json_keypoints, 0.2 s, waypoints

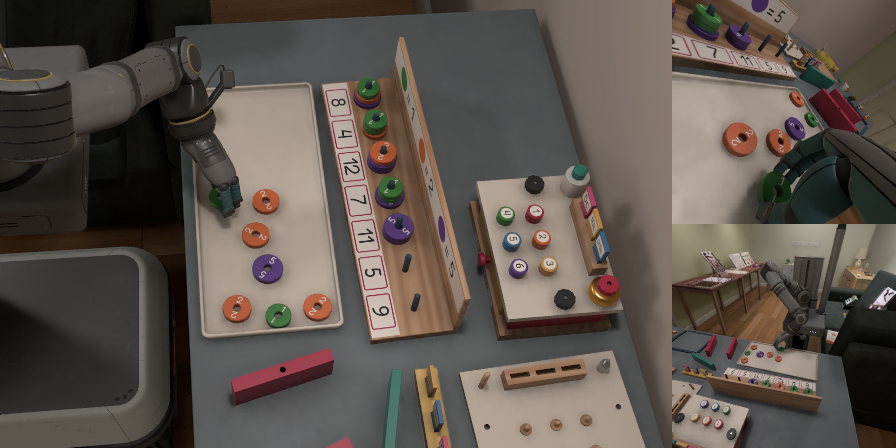R 368 -56 34, 0 1 -100, 41 -91 -1, 29, tips 13 19 104, 18 60 105, 3 61 105. Base. Camera 385 -813 1226, 10 50 -86, 99 -10 6
{"arm": {"points": [368.7, -56.9, 154.3, 358.1, -33.9, 34.5, 378.5, -78.7, 34.2], "thumb": [12.8, 19.0, 104.3], "index": [18.3, 60.4, 105.1], "middle": [3.0, 61.3, 104.6]}, "base": [0.0, 0.0, 0.000]}

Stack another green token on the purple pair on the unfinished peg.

{"arm": {"points": [397.8, -65.4, 187.2, 389.7, -49.4, 67.3, 405.2, -80.3, 67.1], "thumb": [12.9, 29.2, 102.3], "index": [17.9, 54.6, 104.1], "middle": [3.2, 57.4, 103.7]}, "base": [0.0, -0.1, 0.000]}
